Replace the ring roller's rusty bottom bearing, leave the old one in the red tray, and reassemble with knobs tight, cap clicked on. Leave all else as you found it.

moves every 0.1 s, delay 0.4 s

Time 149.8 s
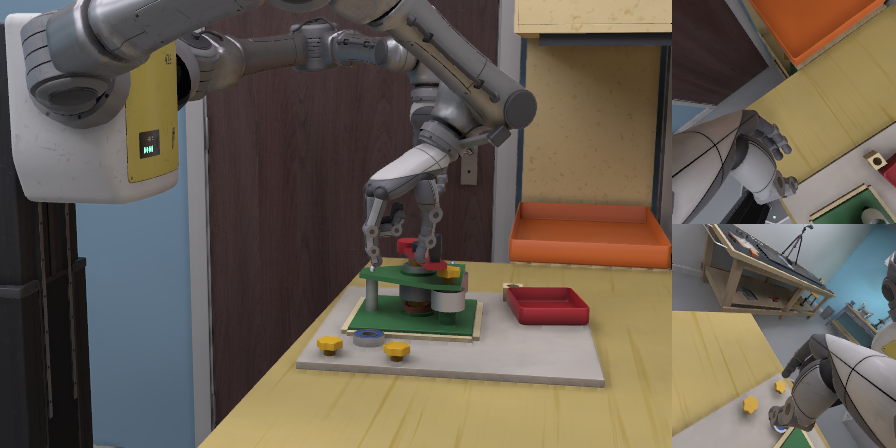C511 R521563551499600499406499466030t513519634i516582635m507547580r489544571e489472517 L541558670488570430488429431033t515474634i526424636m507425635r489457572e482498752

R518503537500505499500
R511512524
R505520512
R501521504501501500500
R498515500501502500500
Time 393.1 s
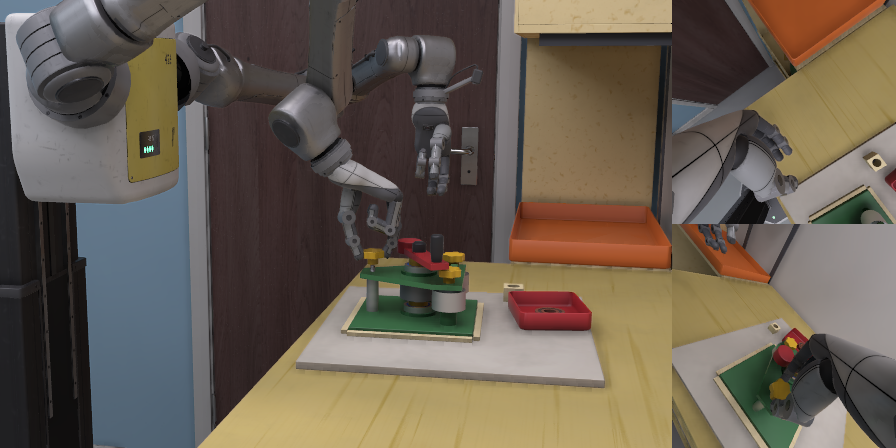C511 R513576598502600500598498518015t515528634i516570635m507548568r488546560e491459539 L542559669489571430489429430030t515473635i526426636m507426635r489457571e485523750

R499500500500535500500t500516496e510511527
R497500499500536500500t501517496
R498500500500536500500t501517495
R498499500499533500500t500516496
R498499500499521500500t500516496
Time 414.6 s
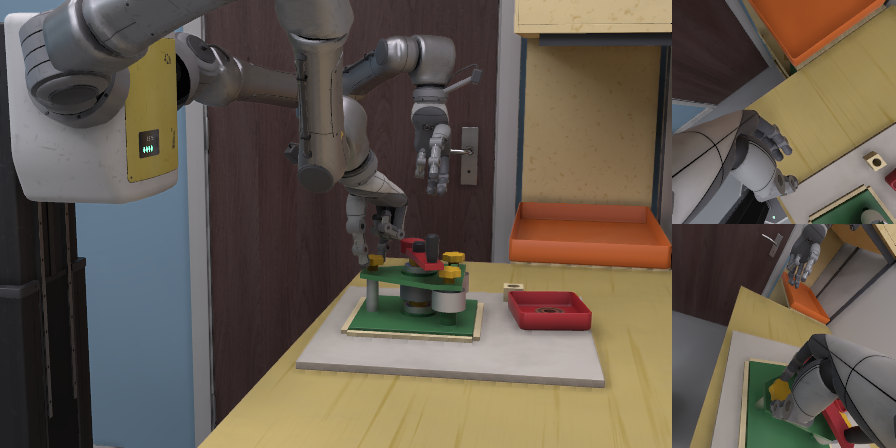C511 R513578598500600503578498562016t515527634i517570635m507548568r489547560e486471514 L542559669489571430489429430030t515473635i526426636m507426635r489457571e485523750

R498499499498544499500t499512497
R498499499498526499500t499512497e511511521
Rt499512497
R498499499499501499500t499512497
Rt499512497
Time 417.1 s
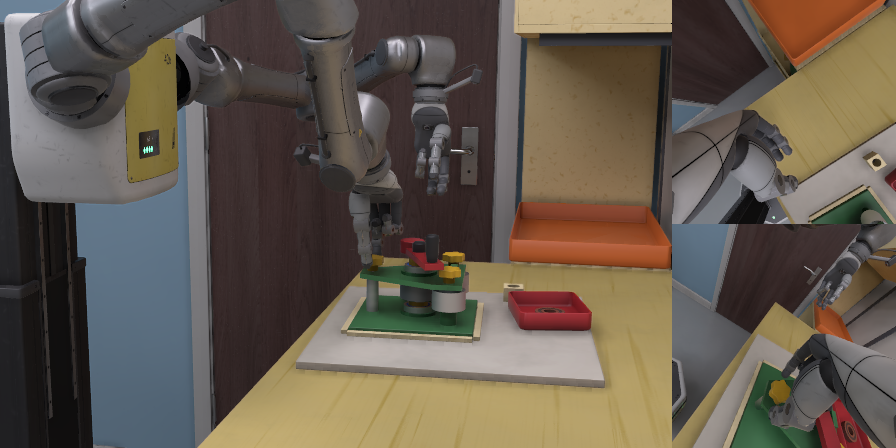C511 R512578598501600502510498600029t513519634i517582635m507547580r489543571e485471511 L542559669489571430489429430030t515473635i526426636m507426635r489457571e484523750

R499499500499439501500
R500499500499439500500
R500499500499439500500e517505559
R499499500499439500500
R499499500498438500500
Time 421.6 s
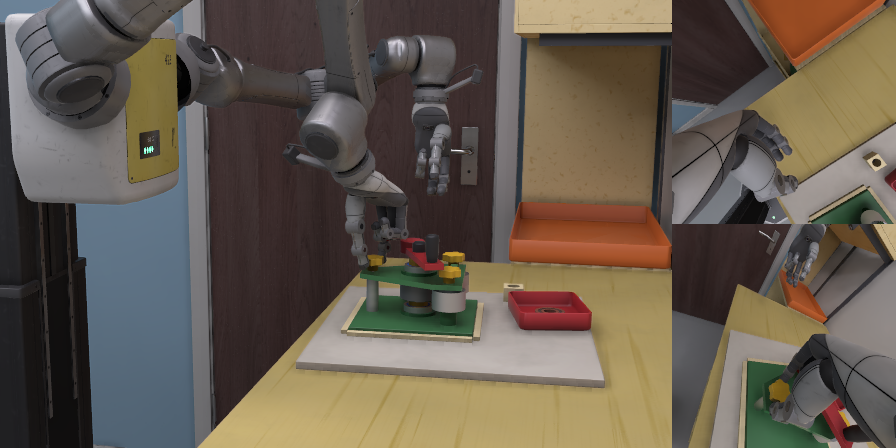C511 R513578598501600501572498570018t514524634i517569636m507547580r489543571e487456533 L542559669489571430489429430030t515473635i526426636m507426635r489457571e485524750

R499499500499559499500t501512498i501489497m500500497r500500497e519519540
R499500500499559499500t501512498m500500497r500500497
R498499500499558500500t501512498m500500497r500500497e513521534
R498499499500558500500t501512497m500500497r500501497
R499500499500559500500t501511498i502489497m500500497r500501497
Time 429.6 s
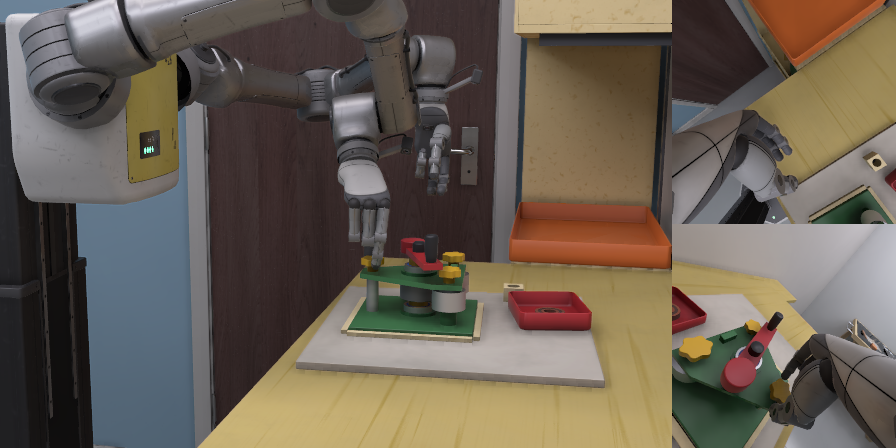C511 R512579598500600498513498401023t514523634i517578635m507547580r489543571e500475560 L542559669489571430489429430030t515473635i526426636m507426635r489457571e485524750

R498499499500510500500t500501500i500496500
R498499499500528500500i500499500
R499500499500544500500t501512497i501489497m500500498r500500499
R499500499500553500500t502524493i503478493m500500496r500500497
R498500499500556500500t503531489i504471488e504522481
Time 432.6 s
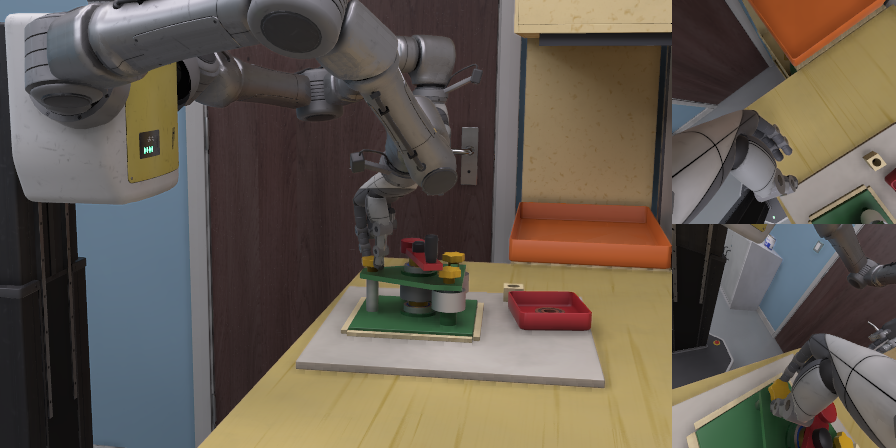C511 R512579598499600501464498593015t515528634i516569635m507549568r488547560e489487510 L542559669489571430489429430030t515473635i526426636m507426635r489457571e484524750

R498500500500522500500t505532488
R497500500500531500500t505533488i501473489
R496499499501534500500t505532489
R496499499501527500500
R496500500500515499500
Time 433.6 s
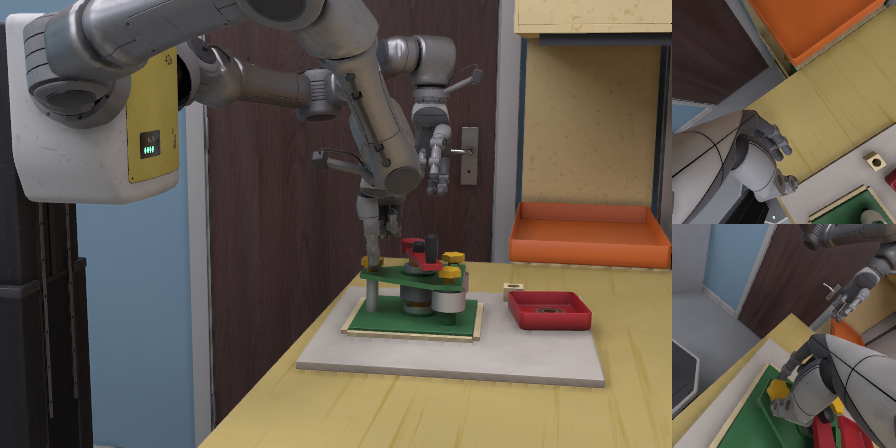C511 R513579598501600502511498599015t515528634i521569635m507549568r488547560e485478508 L542559669489571430489429430030t515473635i526426636m507426635r489457571e484523750

R496500500500500500500t500499500i500499500
Ri500501500
R496500499500499500500
R497499499500498499500t500501500i500501500
R498498499500497499500t500500499i500501500
R498496498500491500500t499496499i500505500m500500501
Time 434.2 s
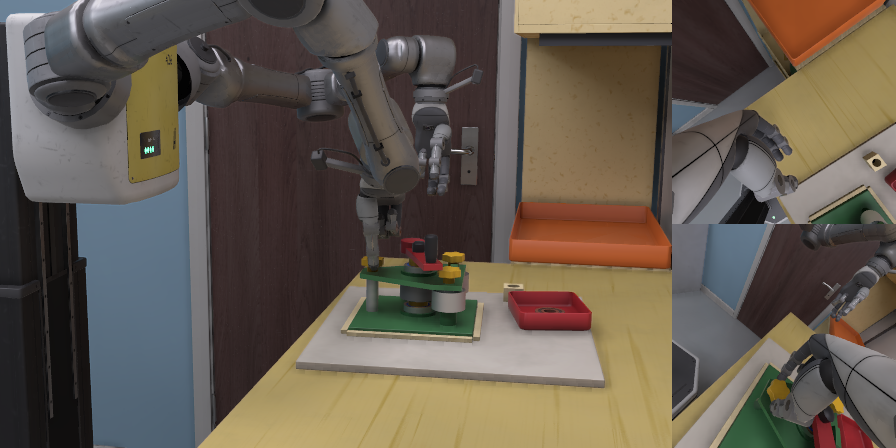C511 R512579598500600502510498599018t514525635i522569635m507549568r488547560e485479508 L542559669489571430489429430030t515473635i526426636m507426635r489457571e484523750

R498495498500483500500t499493499i498510500m500499505r500498505
R499495498500477500500i497510500m499499506r501497507
R499497499500475500500t499497500i496506500m499500506r501497507
R499499499501481500500t500500501i497502500m500500506r500499506
R499500499500491500500m500499505
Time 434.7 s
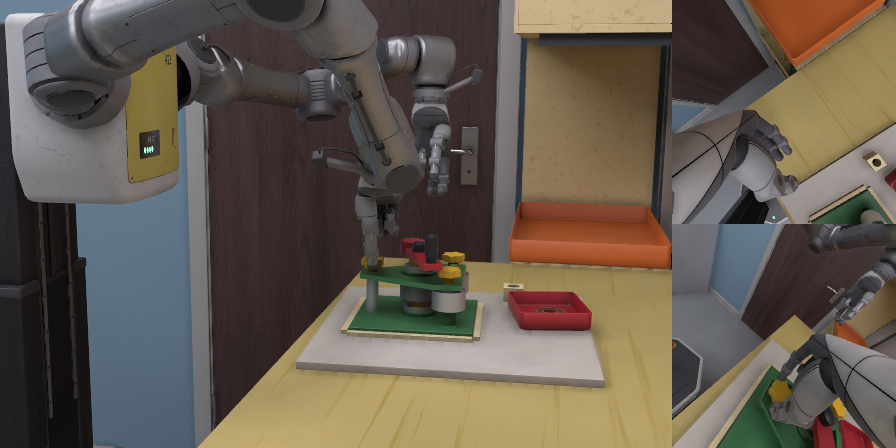C511 R512578598500600502500498600023t514523634i522574636m507549569r488547560e485481506 L542559669489571430489429430030t515473635i526426636m507426635r489457571e484523750

Rt500501500i499500500m500499504r500500503
R499498499500500500500
hold
Rm500500501
hold
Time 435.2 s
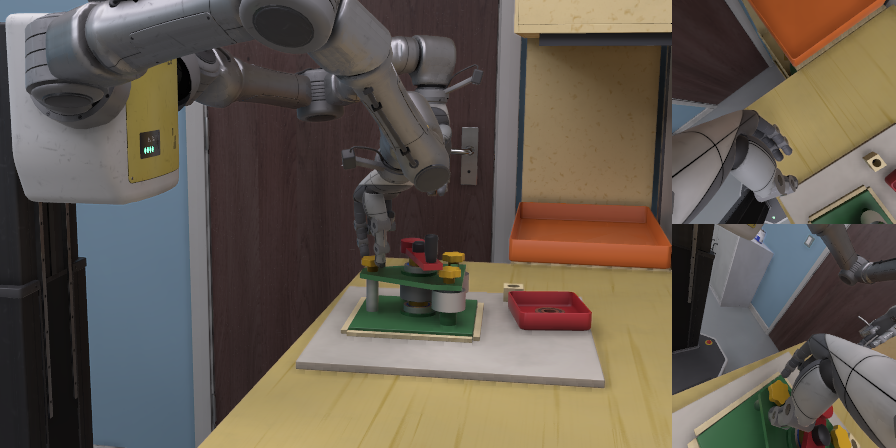C511 R512577597500600502470498595030t513518634i517582636m507547578r489544570e487485508 L542559669489571430489429430030t515473635i526426636m507426635r489457571e485523750

R499500500t500501500i500498500
R499503501500499500500t501504500i500495500
R498506502500498500500i500495500
R498505501500499500500t501504500i500495500
Rt501503500i500495500
R499500499500501500500t501503500i500495500
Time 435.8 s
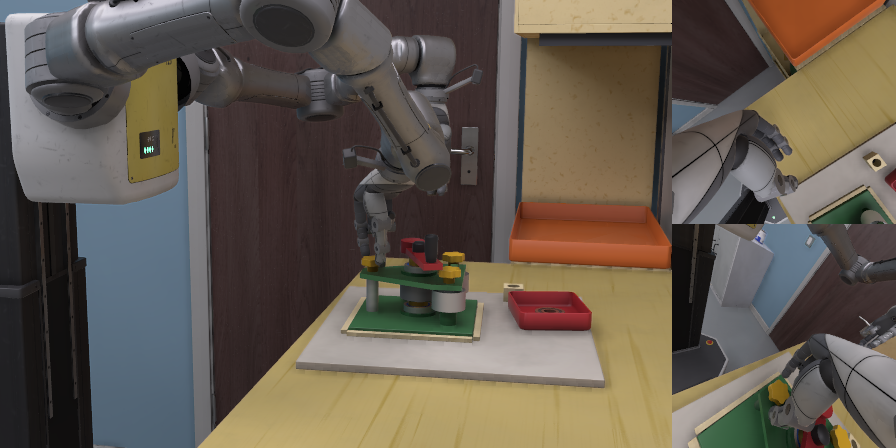C511 R512577598500600502470498595029t513519634i517581636m507547580r489544571e488486508 L542559669489571430489429430030t515473635i526426636m507426635r489457571e485524750

Rt501503500i500495500
Rt501503500i500495500
Rt500499500i500494500
Ri500494500
R498499499500502500500t501514497i502486496m500500498r500500499
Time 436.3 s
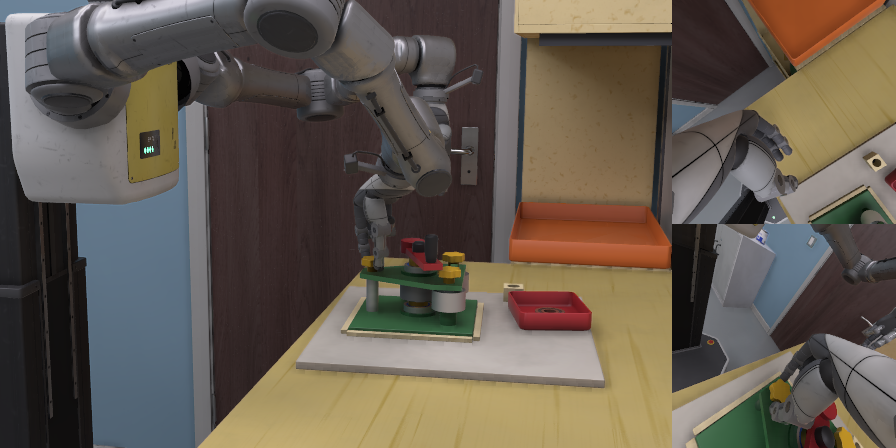C511 R512579598499600502469498595020t514525634i517574636m507547580r489544571e488487509 L542559669489571430489429430030t515473635i526426636m507426635r489457571e485523750

R499499499500514500500t503529492i505473489m500500496r500500497
R499499499500526500500t504539485i507464481
R498499499500533500500t504538485m500500497r500500497
R497499498500532499500t505540485i503463481m500500497r500500497
R498499498500521499500t505540484i504464482m500500497r500500497
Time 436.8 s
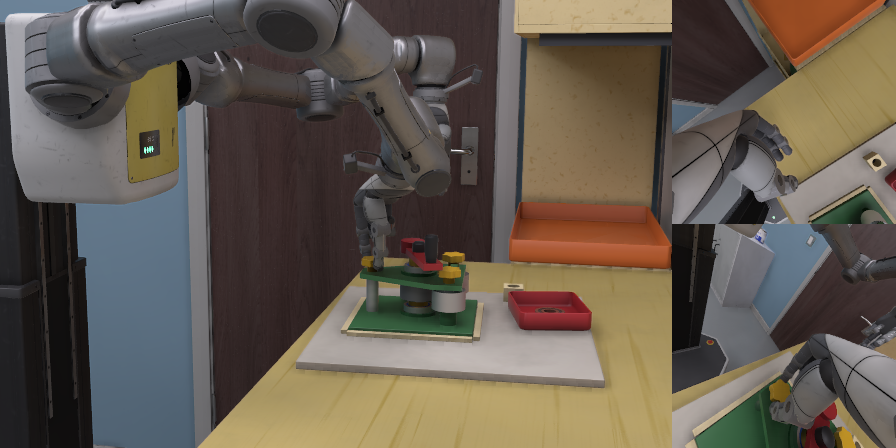C511 R512579598499600502472498596016t515526634i517568636m507547579r489544571e487486508 L542559669489571430489429430030t515473635i526426636m507426635r489457571e484524750

Rt505541484i505464482m500500497r500500497
R498499498501504500500t506541484m500500497r500501497
R498499498t506541484m500500497r500501497
Rt506541484m500500497r500501497
R498499498500504500500t506541484m500500497r500501498
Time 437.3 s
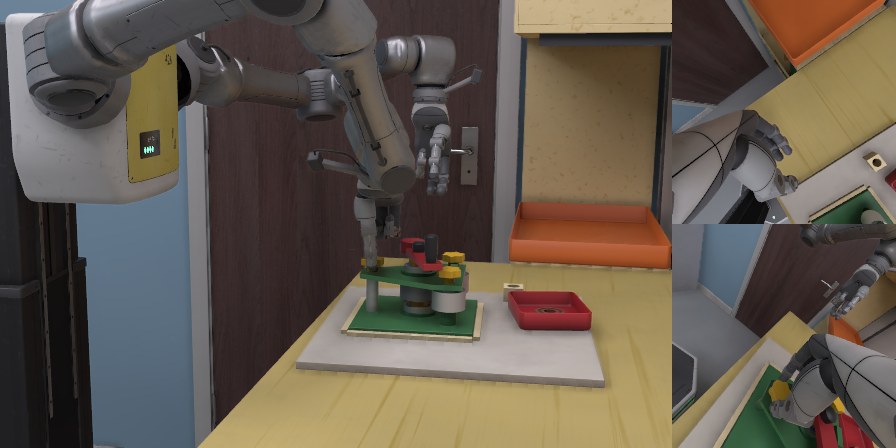C511 R512579599501600501515498599015t514526634i519567635m507547574r489544565e485477508 L542559670489570430489429430030t515473635i526426636m507426635r489457571e484523750

R498499498500513500500t506541484m500501498
R498499499500522500500t506541484m500501498r500502499
R498499499500526500500t506541484m500501499
R498499498501526500500t507541483
R498499498501518500500t507542483
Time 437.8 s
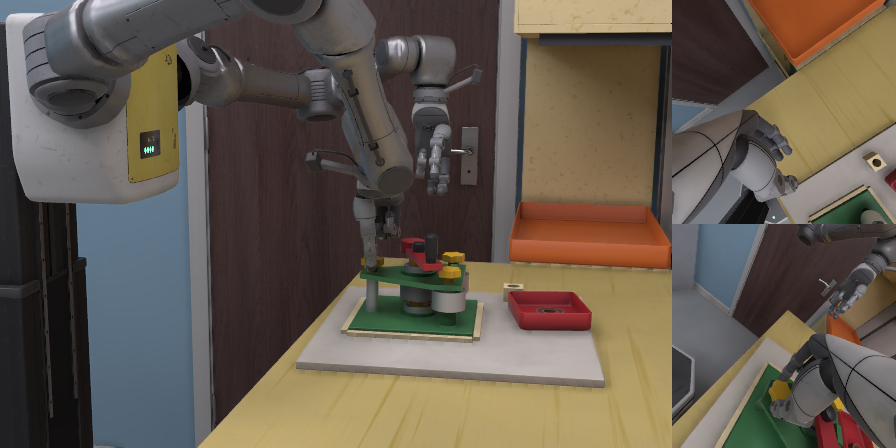C511 R512579598501600502517498599015t515526634i519567635m507547569r489545561e485476509 L542559669489571430489429430030t515473635i526426636m507426635r489457571e485523750

R498499498500510500500t507542483
hold
Rt507539484
Rt505530490i504472488
R503499497500500499500t502511498i501490497
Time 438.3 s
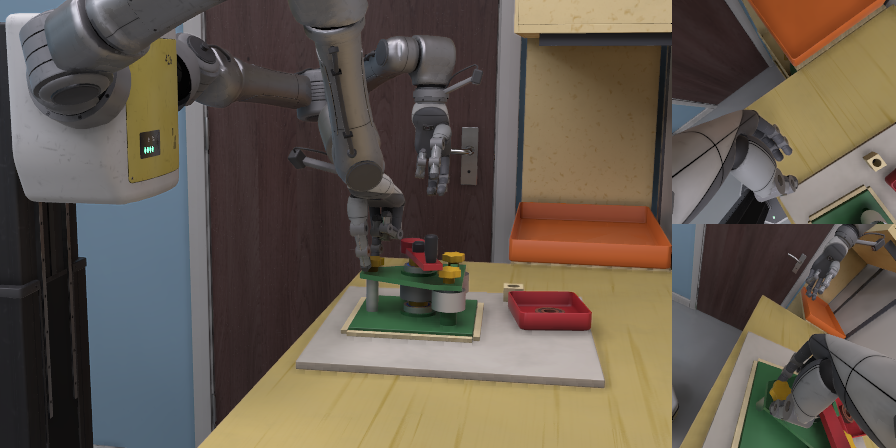C511 R511579599501600502547498588016t515526634i519567636m507548568r489547560e486467516 L542559669489571430489429430030t515473635i526426636m507426635r489457571e485524750

R503499497500499499500t500499500i501500500
R503499496500499499500i501501500
R503499497500498500500
R502498498500497500500t500500499i499500500
R501496497500495499500t500498500i500502500
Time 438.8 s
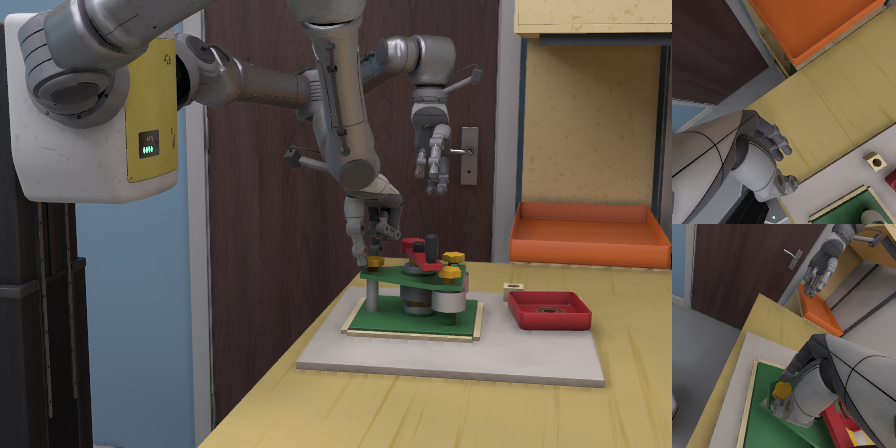C511 R511579599501600502549498587016t515526634i517568635m507548568r489547560e486467516 L542559669489571430489429430030t515473635i526426636m507426635r489457571e485524749

R501495497500486499500t499496500i499507500m500499504r500499503
R500495497500476500500t499493500i499511499m500499506r500497506
R499496497500472500500i498511499m500500506r500497507
R499497498501474500500t500498500i499506500m500500507r500498507
R499499499501484500500t500501500i499501500m500500506
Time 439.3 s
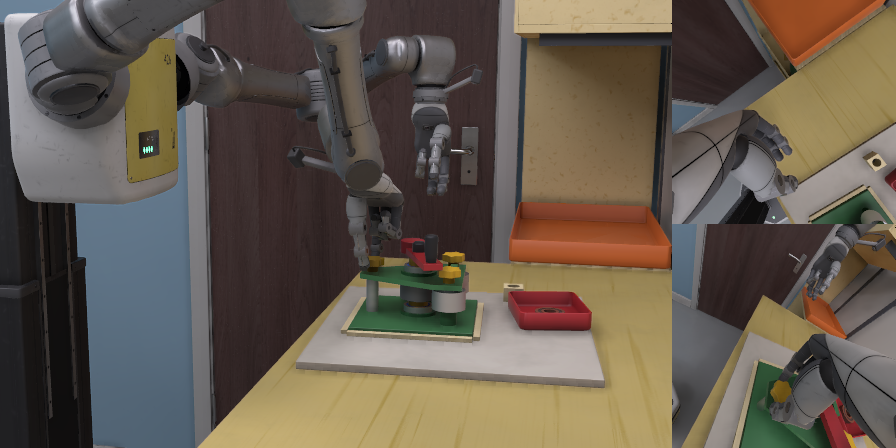C511 R512578598501600502542498591021t514523634i518572636m507548568r489547560e485470513 L542559669489571430489429430030t515473635i526426636m507426635r489457571e485524750

R499499499500494500500i500499500m500499505r500500503
R498499500
Rm500500501
hold
hold
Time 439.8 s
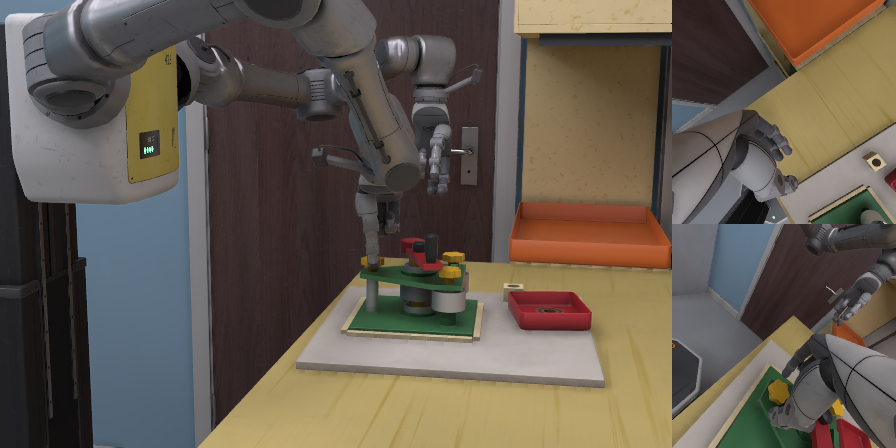C511 R512577597500600502505498600030t513519634i516583635m507547578r489543570e484479506 L542559669489571430489429430030t515473635i526426636m507426635r489457571e485524750

R499502500500498500500t501503500i500497500
R499505501500496500500t501504500i500495500
R499504501t501504500
Rt501504500i500496500
R498499499500501500500i500496500
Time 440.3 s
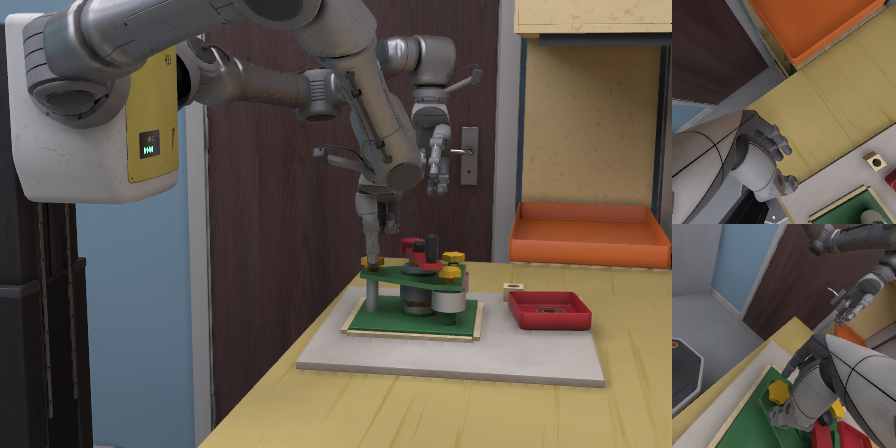C511 R512578598500600502504498600029t513520634i516582635m507547580r489544571e485479507 L542559669489571430489429430030t515473635i526426636m507426635r489457571e485524750

R498499499t501503500i500496500
Rt501503500i500496500
Rt501504500i500496500
Ri500495500
R499500500500502500500t500499500i500495500
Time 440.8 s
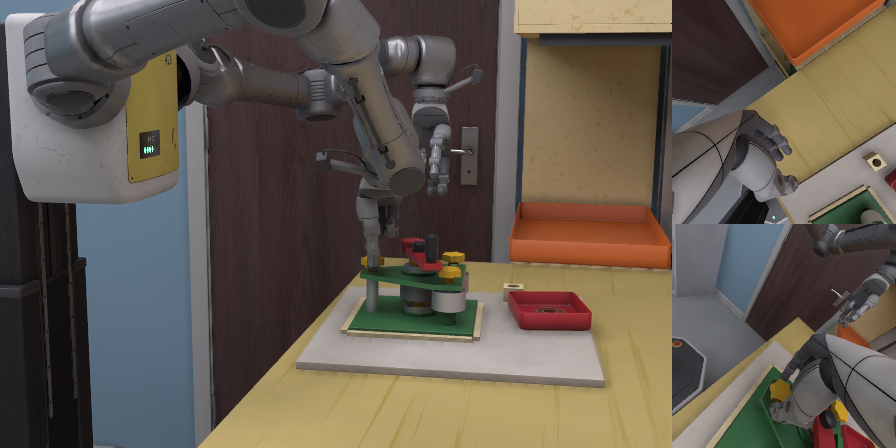C511 R512579598500600502502498600020t514525634i517575635m507547580r489544571e485481507 L542559669489571430489429430030t515473635i526426636m507426635r489457571e485523750

R499500500500513500500t500506499i500494499
R499499499500524500500t502521494i503481493m500500497r500500498
R498499499500531500500t504536487i505469486r500500497
R498499500500533499500t505539484i506465483m500500496r500500497
R498499500500533499500t504540484m500500497r500500497
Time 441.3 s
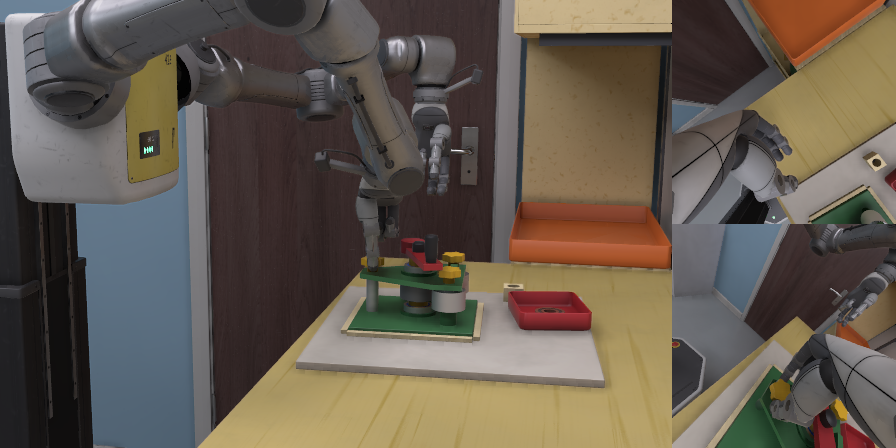C511 R512579598500600502509498600017t515526634i517570636m507547580r489544571e485479508 L542559669489571430489429430030t515473635i526426636m507426635r489457571e485524750

R498499500500531500500t505539484m500500497r500500497
R498499499500521500500t505540484m500500497r500500497e505484524
Rt505540483m500500497r500501497
Rt505538484m500500497r500501497
Rt505538484m500500497r500501497
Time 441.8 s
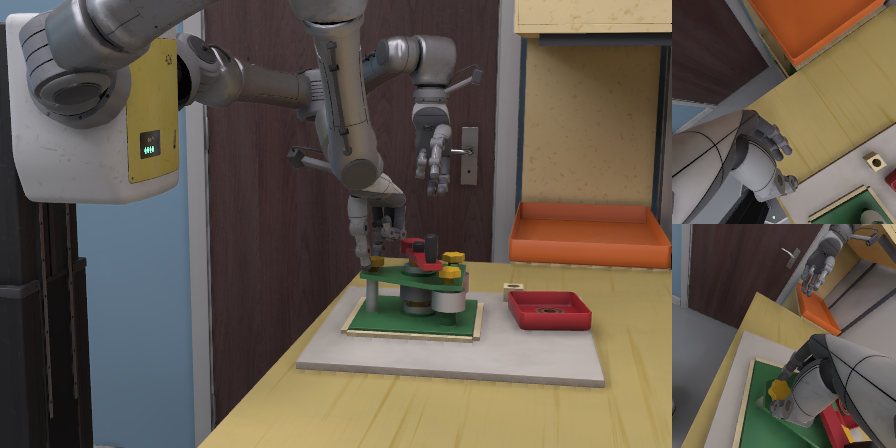C511 R511579599500600502559498581014t515528634i519568635m507547575r489544566e486464520 L542559669489571430489429430030t515473635i526426636m507426635r489457571e485523750

Rt504529490i503474490
Rt501510497i500491497m500500501r500500501
R502499498500500499500t500499500i497501500m500500502
R501499499
R501498498500501500500t500499500i498500500
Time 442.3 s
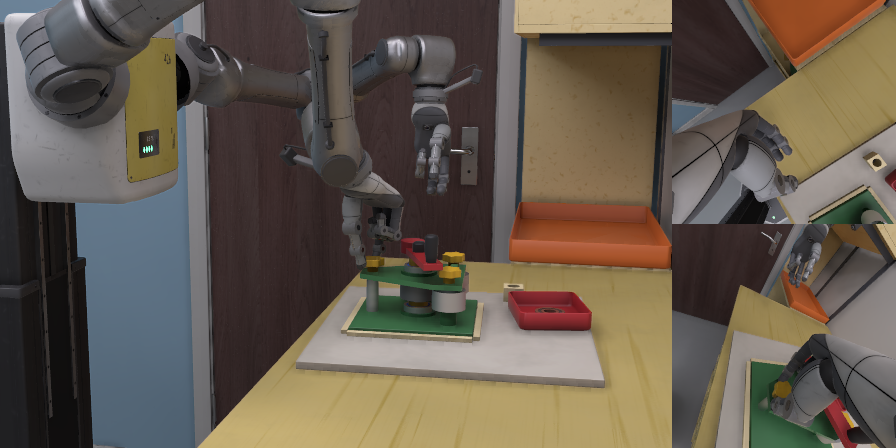C511 R511579599501600502565498576012t515529634i519568635m507547570r489545562e487462523 L542559669489571430489429430030t515473635i526426636m507426635r489457571e485524749

R501494497
R501489497t500498500i499502500
R501478498t499494499i498507499m500500503r500499503
R500468497500498499500t498491500i497511499m500500505r500499505
R499459493500493499500t498490500i497514500m500500506r500499506
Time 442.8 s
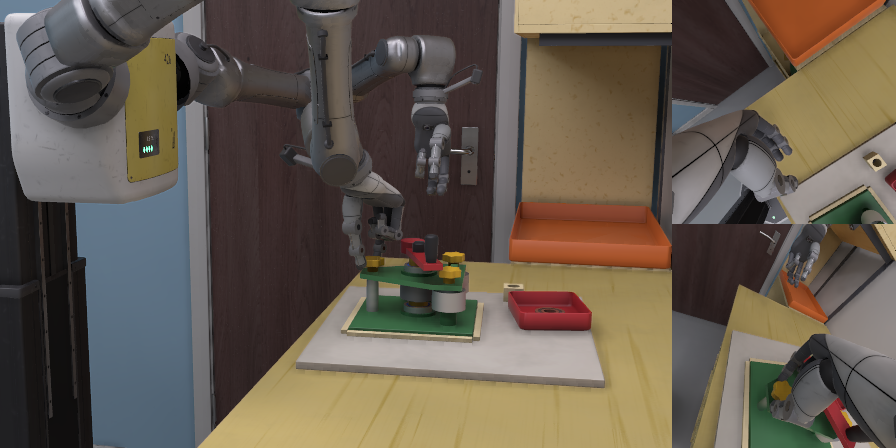C511 R511579599501600502566498575016t515526634i520570636m507547572r489545563e487462523 L542559669489571430489429430030t515473635i526426636m507426635r489457571e485524750

R498454487500487500500t499491500i499512500m500500505
R499457476500477501500t499493500i500508500r500500503
R501463465500467501500
R502467453500458501500
R502469448500453500500
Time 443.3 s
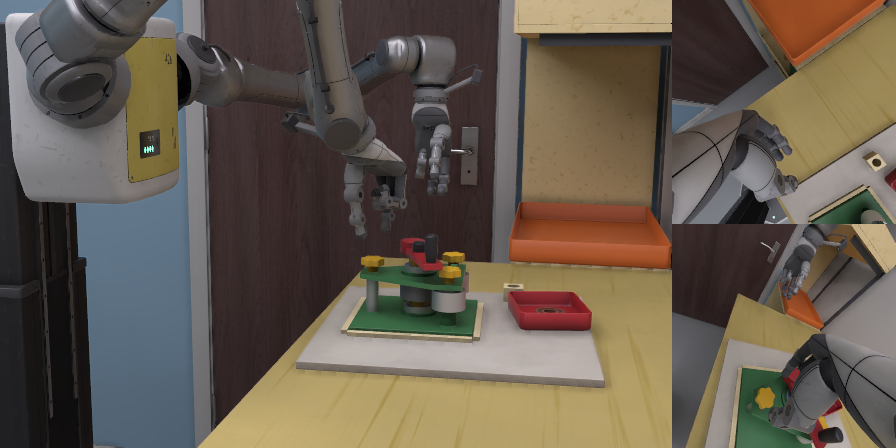C511 R512562595502600502559498581036t513515634i516587635m507547578r489543570e476450516 L542559669489570430489429430030t515473635i526426636m507426635r489457571e485523750

R501472451500455500500
R501476459500461501500
R500480468500468502500
R500485475499475502500
R500490483499483501500
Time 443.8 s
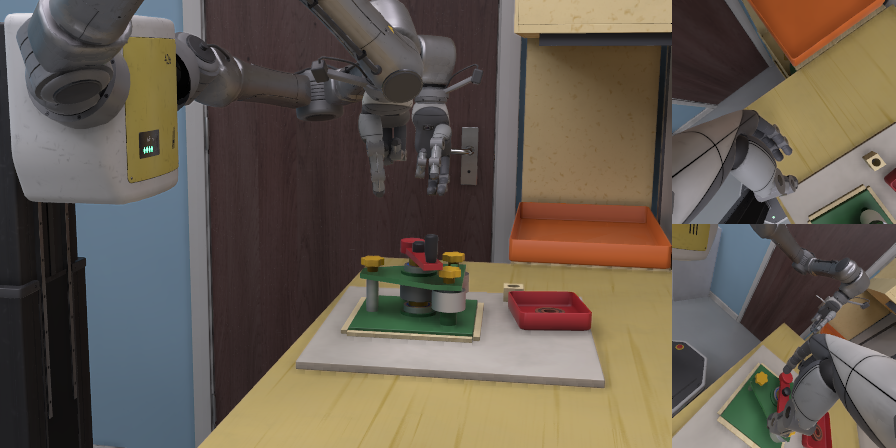C511 R513545574501600502491498600042t512510634i517591635m507547580r489544571e462462492 L542559669489571430489429430030t515473635i526426636m507426635r489457571e485524750

R500494489499489500500
R499497494
R499499498500498501500
hold
hold
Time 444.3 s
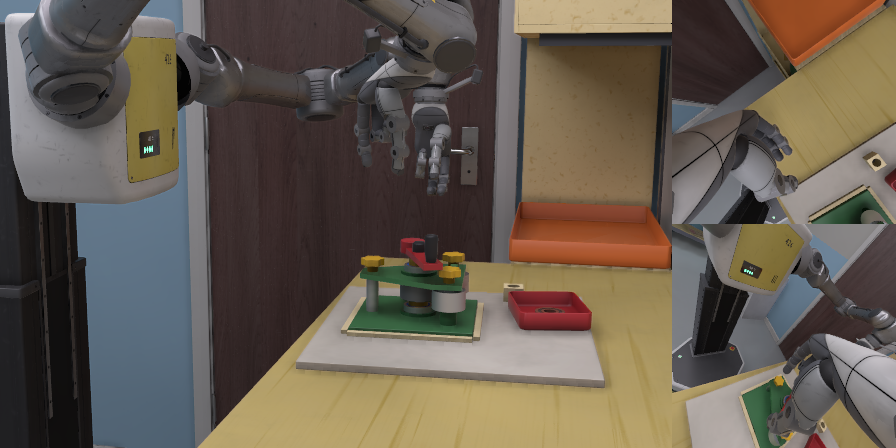C511 R514537562500600502453498588042t512510634i517591635m507547580r489544571e464464492 L542559669489571430489429430030t515473635i526426636m507426635r489457571e485523750

hold
hold
hold
hold
hold
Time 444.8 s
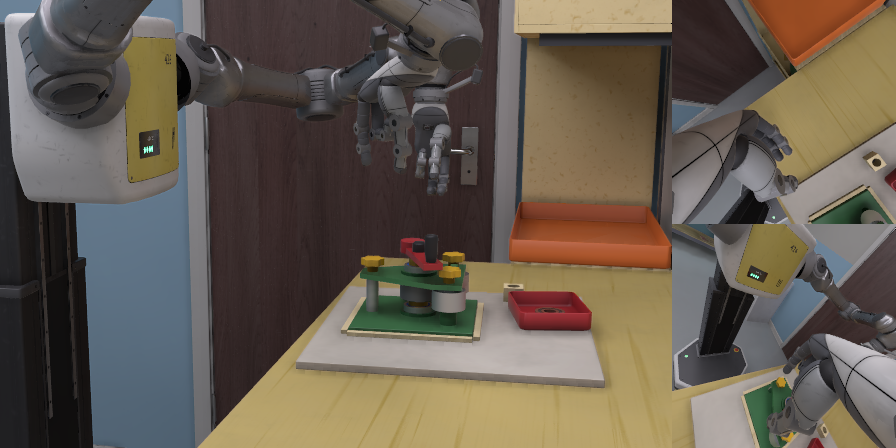C511 R514537562499600502451497587042t512510634i517591635m507547580r489544571e464464492 L542559669489571430489429430030t515473635i526426636m507426635r489457571e485523750

R499500500
hold
hold
hold
hold
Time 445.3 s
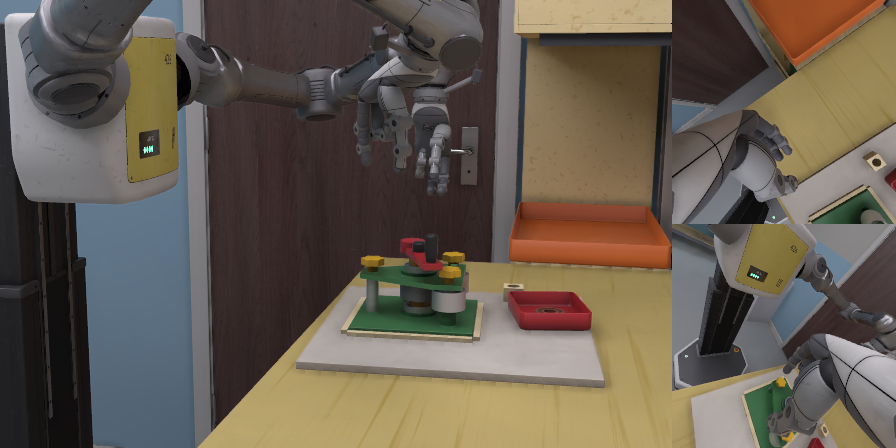C511 R514537562499600502452497587042t512510634i517591635m507547580r489544571e464464492 L542559669489571430489429430030t515473635i526426636m507426635r489457571e485523750

hold
hold
hold
hold
hold
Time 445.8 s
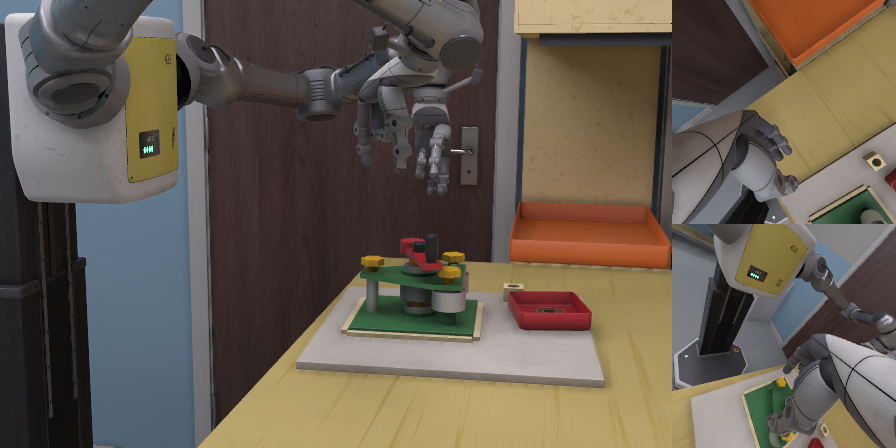C511 R514537562498600502452497587042t512510634i517591635m507547580r489544571e464464492 L542559669489571430489429430030t515473635i526426636m507426635r489457571e485523750

done
